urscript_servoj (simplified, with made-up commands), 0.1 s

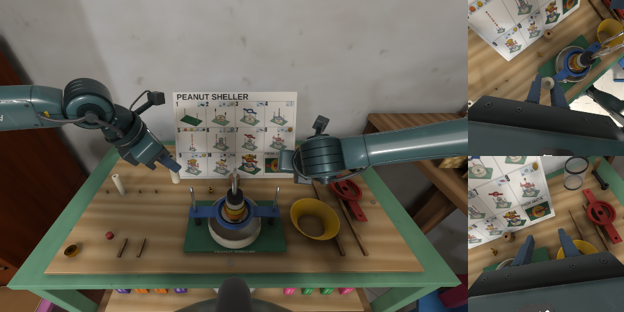R joints 104 40 -117 122 -135 74 103, 505 -162 184, 67 -10 -73, -15 -99 0, 48. L joints 113 54 -113 117 -85 52 11, 468 146 228, 31 -37 -88, -77 -64 -1, 18. Torso joints 372. Base. Head 0 40. Camera 114 0 549, 77 0 -64, 0 -100 0
right: servoj([1.8228, 0.6992, -2.0337, 2.1317, -2.3495, 1.2860, 1.7926])
right: rq_move(143)
left: servoj([1.9719, 0.9344, -1.9715, 2.0351, -1.4916, 0.9143, 0.1963])
left: rq_move(213)
set_torso([0.372])
set_base([0.000, 0.000, 0.0000])
set_head([0.0008, 0.6985])

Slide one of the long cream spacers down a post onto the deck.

right: servoj([1.8035, 0.7311, -2.0595, 1.9824, -2.3491, 1.1803, 1.7094])
left: servoj([2.0029, 0.9094, -1.9136, 2.0750, -1.3994, 0.9373, 0.1161])
left: rq_move(222)
set_head([0.0023, 0.6994])
